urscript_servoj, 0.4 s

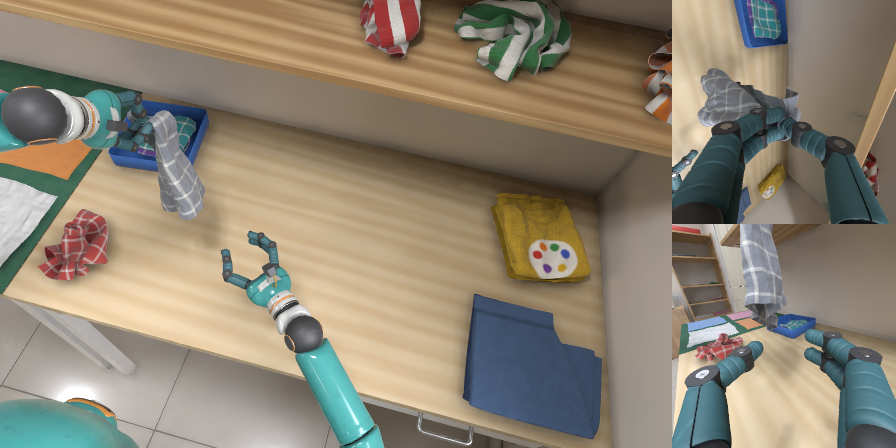R joints 37 64 -9 125 81 -18 77, 540 -138 974, 63 77 -4, 77 -63 -2, 46, tips 0 -32 145, 12 31 147, -12 31 147. L joints 155 53 -87 85 -91 81 62, 609 42 1218, 70 -5 -71, 71 -7 70, 0, tips 0 4 142, 12 -7 144, -12 -6 144. Torso joints 381. Base. Camera 111 -402 1842, 53 8 -84, 25 -97 6
servoj([0.6382, 1.1115, -0.1648, 2.1795, 1.4149, -0.3207, 1.3514]) # right
rq_move(163) # right
set_thumb([0.000, -0.032, 0.145]) # right
set_index([0.012, 0.031, 0.147]) # right
set_middle([-0.012, 0.031, 0.147]) # right
servoj([2.7025, 0.9214, -1.5173, 1.4906, -1.5857, 1.4218, 1.0787]) # left
rq_move(255) # left
set_thumb([0.000, 0.004, 0.142]) # left
set_index([0.012, -0.007, 0.144]) # left
set_middle([-0.012, -0.006, 0.144]) # left
set_torso([0.381])
set_base([0.000, 0.000, 0.0000])

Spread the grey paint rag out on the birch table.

servoj([0.6956, 0.9209, -0.1694, 2.0624, 1.8004, -0.3591, 0.8566]) # right
rq_move(162) # right
set_thumb([0.000, -0.031, 0.145]) # right
servoj([2.6866, 0.9457, -1.3796, 1.4282, -1.5247, 1.4398, 0.8595]) # left
set_thumb([0.000, -0.017, 0.128]) # left
set_index([0.012, 0.011, 0.136]) # left
set_middle([-0.012, 0.010, 0.135]) # left
